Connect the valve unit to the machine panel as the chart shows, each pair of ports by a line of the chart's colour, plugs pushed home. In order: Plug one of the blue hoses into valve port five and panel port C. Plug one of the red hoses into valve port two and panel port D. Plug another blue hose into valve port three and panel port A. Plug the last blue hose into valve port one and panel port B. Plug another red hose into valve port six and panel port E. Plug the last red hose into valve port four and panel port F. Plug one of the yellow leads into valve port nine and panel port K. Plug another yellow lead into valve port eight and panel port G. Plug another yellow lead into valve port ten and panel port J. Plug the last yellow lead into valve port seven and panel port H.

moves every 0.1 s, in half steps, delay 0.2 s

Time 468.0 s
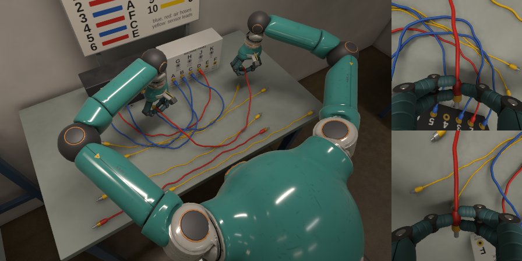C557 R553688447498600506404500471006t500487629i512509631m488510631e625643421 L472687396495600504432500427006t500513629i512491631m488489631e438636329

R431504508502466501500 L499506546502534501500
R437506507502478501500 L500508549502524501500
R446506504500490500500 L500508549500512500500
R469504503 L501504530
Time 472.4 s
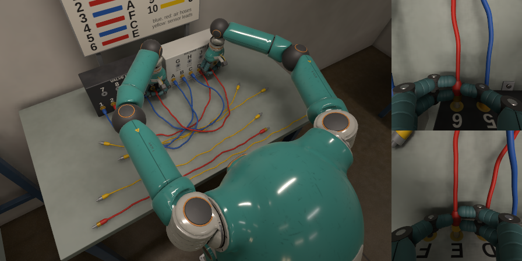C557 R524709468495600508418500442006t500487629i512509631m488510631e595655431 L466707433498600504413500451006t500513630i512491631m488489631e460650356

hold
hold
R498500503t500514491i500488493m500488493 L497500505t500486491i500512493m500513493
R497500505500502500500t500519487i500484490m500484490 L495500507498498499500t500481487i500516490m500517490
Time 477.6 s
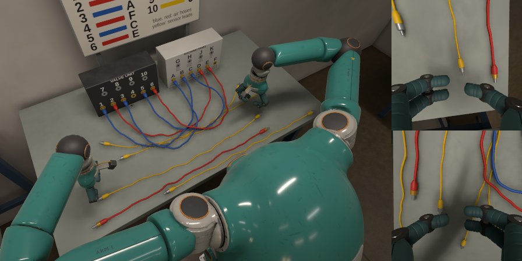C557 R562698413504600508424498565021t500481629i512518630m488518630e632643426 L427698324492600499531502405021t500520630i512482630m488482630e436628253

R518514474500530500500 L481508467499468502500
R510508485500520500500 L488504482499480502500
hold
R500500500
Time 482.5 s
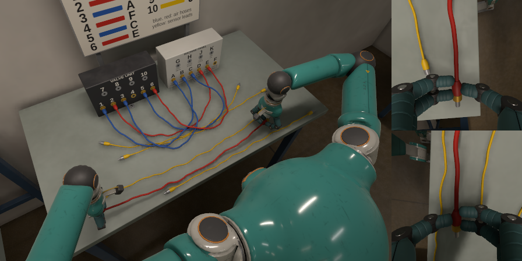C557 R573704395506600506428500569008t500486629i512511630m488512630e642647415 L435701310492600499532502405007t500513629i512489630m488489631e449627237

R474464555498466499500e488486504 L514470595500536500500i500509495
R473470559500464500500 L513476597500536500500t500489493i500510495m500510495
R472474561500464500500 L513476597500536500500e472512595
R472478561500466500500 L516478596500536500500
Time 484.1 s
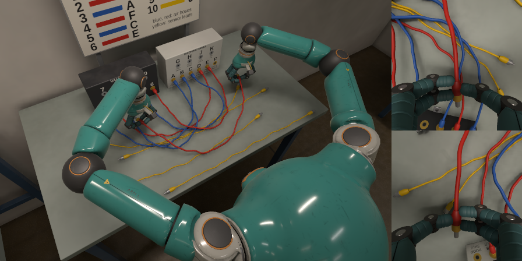C557 R551699447498600506405500468007t500487629i512511631m488511630e624650419 L458698390496600505429500429006t500513629i512489631m488489631e442642313

R472538547502468501500 L490540564502530501500
R473524542502474501500 L477526550502526501500
R478512536502486501500 L476514537500516500500
R482504526 L482506529
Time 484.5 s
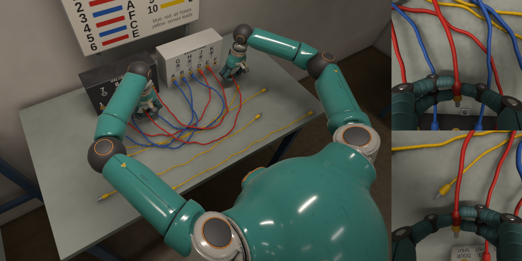C557 R545708458497600505416500446007t500487629i512511631m488511630e615654420 L458707406497600505414500449006t500513629i512489631m488489631e451648327

R490500515 L490500518502500501500
hold
hold
hold
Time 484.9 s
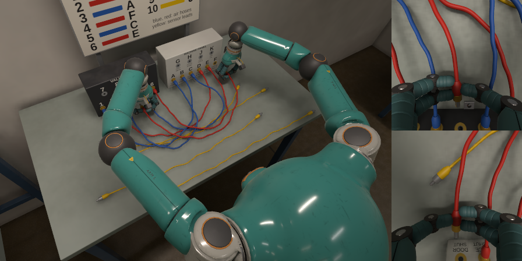C557 R542709463496600505418500443007t500487629i512511631m488511630e608655420 L455708411497600505412500453006t500513629i512489631m488489631e456650333

B501500500
B509500501
B521501502
B528501502
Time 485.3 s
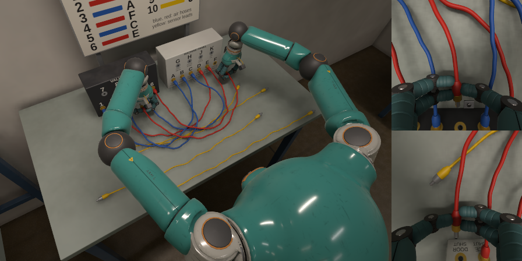C557 R542709463496600506418500443007t500487629i512511631m488511630e608655420 L455708411497600506412500453006t500513629i512489631m488489631e455650333

B524501502
hold
hold
R503492492
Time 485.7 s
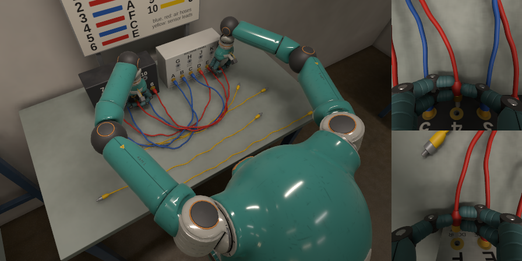C557 R534710473497600505418500443007t500487629i512511631m488510630e602655428 L448709420497600505412500452006t500513629i512489631m488490631e450650340

hold
hold
hold
hold
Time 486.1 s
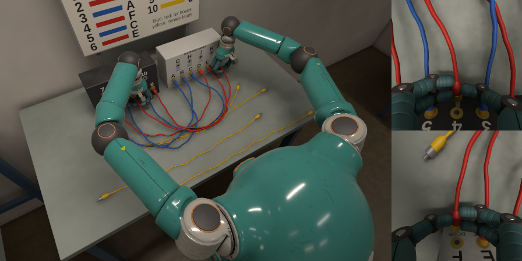C557 R535709471496600506418500443007t500487629i512511631m488511630e602655428 L449708418497600506412500452006t500513629i512489631m488489631e449650340

hold
hold
R494502508500498500500 L496500509503506502500
R491500513500496500500 L492500514507510505500
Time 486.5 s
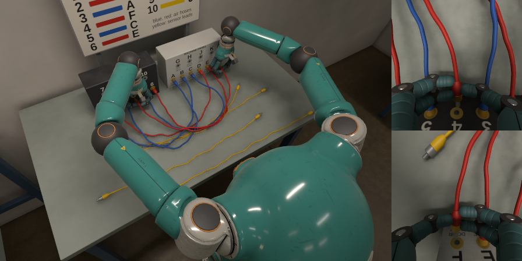C557 R535709471496600506418500443007t500487629i512511631m488511630e601655428 L449708418497600506412500452006t500513629i512489631m488489631e449650340

R492500511 L494500513505508503500
R494500508 L494500508
R495500507 L495500507
R495500507 L495500507
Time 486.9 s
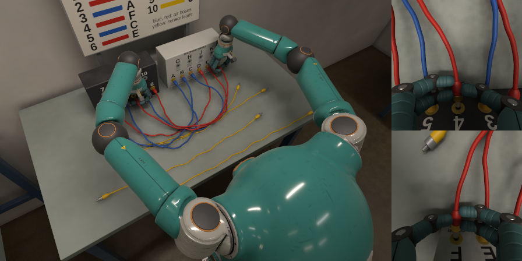C557 R534709473496600505419500441007t500487629i512511631m488510630e598655428 L447708421495599509410499457006t500513629i512489631m488490631e450650341

R493502507 L496500509
R491502509 L496502509
hold
hold
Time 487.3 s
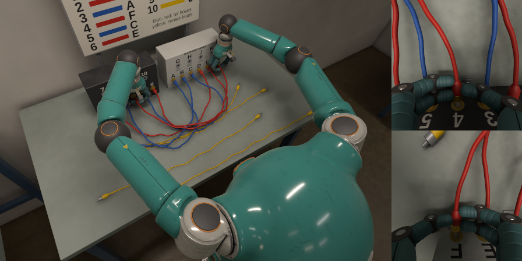C557 R533709474496600505419500441007t500487629i512510631m488510630e597655428 L447708422495599509410499457006t500513629i512489631m488490631e451650342

L499502504
hold
Rt500514492i500489494m500489494 Lt500486491i500512493m500512493
R497502505t500519487i500485490m500485490 Lt500482487i500516490m500516490
R495502507i500484490m500484490 L497502508500498500500t500481487
R492504511 L494502513t500481486i500516490
R488504516 L491504516502498501500
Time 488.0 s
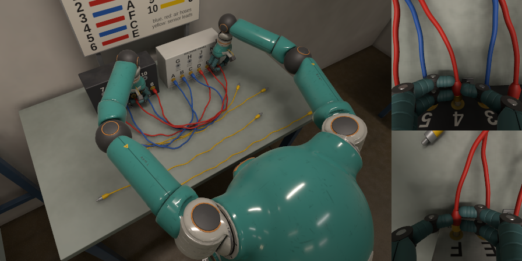C557 R533709475496600505419500441006t500487629i512510631m488510630e596655428 L446708422495599509410500457006t500513629i512490630m488490631e451650342

R487506518502498501500 L489506519503496502500
R488506516503496502500 L489506519502496501500
R490504517500498500500 L489504519498496499500
R488502516497500498500 L490500517496498499500
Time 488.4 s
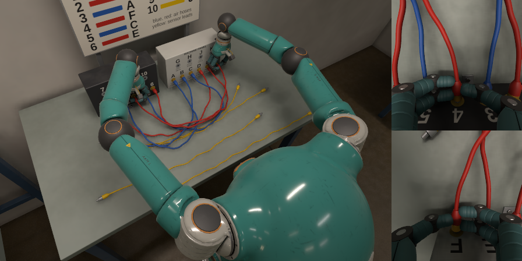C557 R532709476495600506420500440006t500487629i512510631m488510630e593655427 L446708424495599510411500455006t500513629i512490630m488490631e453651344

R487502515498506496500 L490500517496504499500
R485502514501510498500 L488502516500510500500
R487504515503508502500 L488504516505506503500
R488506514507504505500 L488506516507502505500
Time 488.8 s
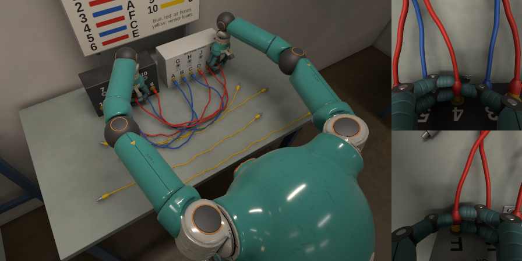C557 R531709477497600504419500442006t500487629i512510631m488510630e590654426 L446707424496600507410500456006t500513629i512490631m488490631e456651347

R491506513504498501500 L490506517503498502500
R492506511498496499500 L490504517500496500500
R492504511
hold
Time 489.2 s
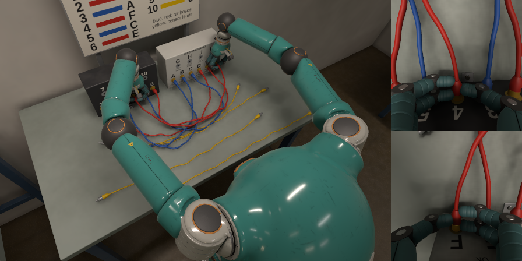C557 R531709478495600507419500442006t500487629i512510631m488510631e592655427 L445708425494599510410499457006t500513629i512490630m488490631e454651345

L494504513500498500500
hold
Rt500519487 L495504511t500481486m500517489
R494504505t500514491i500488493m500489493 L498504506t500486490i500512493m500512492
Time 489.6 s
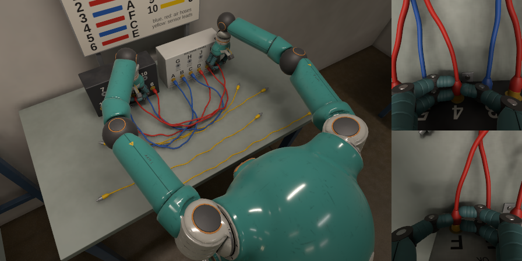C557 R531709478495600506419499442006t500487629i512510631m488510631e591655427 L445708425495599509410499456006t500513629i512490631m488490631e455651346

R497504500t500504496i500498497m500498497 L499504502t500496496i500502497m500502497
R498504499t500497500i500505500m500505500 L500504500t500503500i500495500m500495500
Rt500496500i500506500m500506500 Lt500504500i500494500m500494500
Rt500496500i500505500m500506500 L500502500498500499500t500505501i500495501m500494500
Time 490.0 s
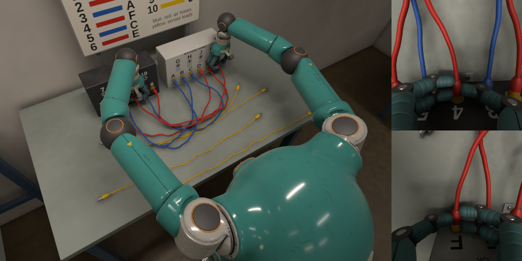C557 R531709478495600506419499442008t500487629i512511631m488511630e593655427 L445708425495599510410499456007t500513629i512489630m488489631e454651345

R497498498t500496501i500504500m500507501 L500500500t500506501i500496500m500493500
R500482493t500497500i500503500m500509501 L505484493t500507501i500497500m500491501
R507466483m500509502 L509468484t500507501m500491501
R519456467501502498500t500499500i500501500m500504501 L519456467500496500500t500503500m500496501
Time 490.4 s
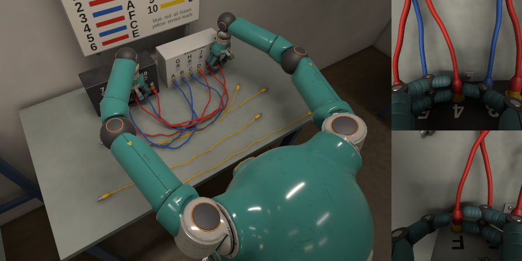C557 R531708477495600506419499442017t500482629i512517631m488515630e593655427 L445707425495599509410500456016t500517629i512483631m488485629e454651345

R531454453501508498500m500499500 L529456452500490500500t500499500m500501500e461470455
R542464444498518499500e570480505 L530466448498480499500
R548476443498530499500 L529480449498470499500t500498500
R554486448498534499500 L529488449498466499500
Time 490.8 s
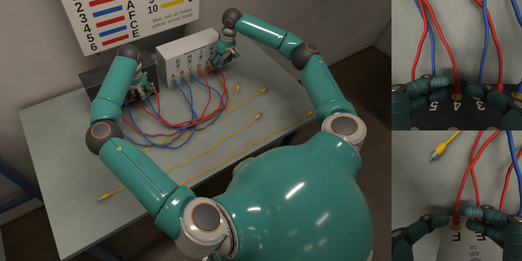C557 R536699469495600507416500445022t500481629i512518631m488520631e602651428 L450698417494599509413499451023t500521629i512482631m488480630e448646338

R562490454497534500500m500499500 L527492448498464496500
R571492462497536500500 L527492445498464496500
R574494469497536498500 L527494445497464498500
R573496473497534498500 L525494447498464499500
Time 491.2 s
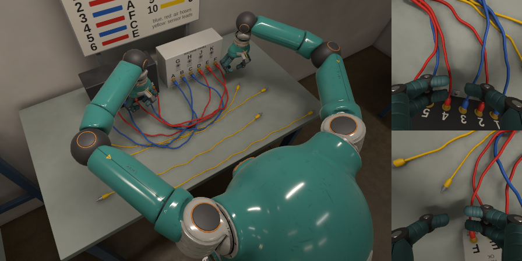C557 R549696458497600507405500468021t500481629i512518631m488519631e619649428 L456695405493600507429500430021t500520629i512482631m488481630e442643330

R575498477497534500500 L524496446500464497500e483488466
R577498478499536502500 L522498445500464497500
R577498478498536499500 L522498445498464499500
R575498477498534499500 L522498445497464498500
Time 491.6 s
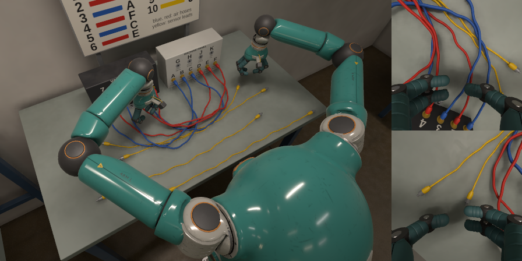C557 R566695452499600507400499495021t500481629i512518631m488518631e635646424 L462694393493600505450501413021t500520629i512482631m488481630e437641322

R574498479497534500500 L521498443498466496500
R575500480497534500500 L521500443500466497500
R577500478500534500500 L522502445500464497500
R577502478500534500500 L522504445500464497500
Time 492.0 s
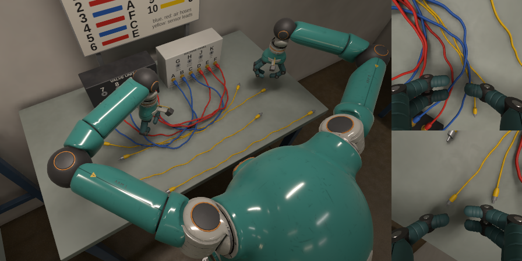C557 R583695448500600506402499522021t500481629i512518631m488518631e650642416 L467694380493600503475501403021t500520629i512482631m488481630e434640315

R575504480497534500500 L522504445498464499500
R575508480497534500500 L521506446498464499500e494488471
R575512480500534500500 L521508446500464497500
R574514479500534500500 L522510445501464498500
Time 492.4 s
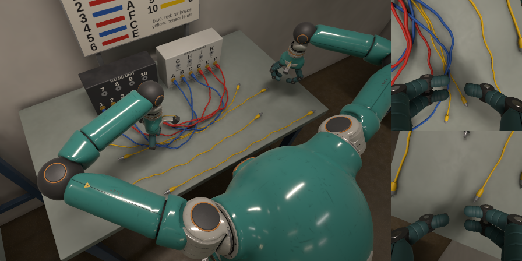C557 R600696443501600505412499547021t500481629i512518631m488518631e663634404 L472695368494600501503501400021t500520629i512482631m488481630e432639308

R572516478500534500500 L521514443501466498500
R567516481499534502500e522468445 L518516447500466497500
R562516485499536502500e518476454 L519518449500464497500
R548514488500536500500 L518518457498464499500
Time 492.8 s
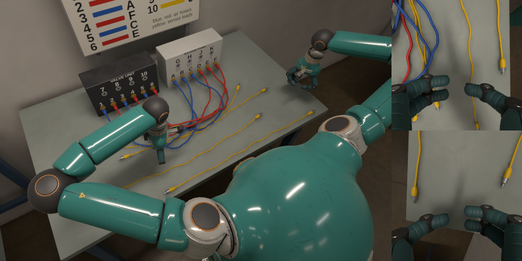C557 R616699438502600504427499568021t500481629i512518631m488518631e671624390 L476697356495600501529502404021t500520629i512482631m488481630e430637300

R537510489500532500500 L514514466500466500500
R522508493500518500500 L507510480500480500500
R506502499500506500500
L500500500
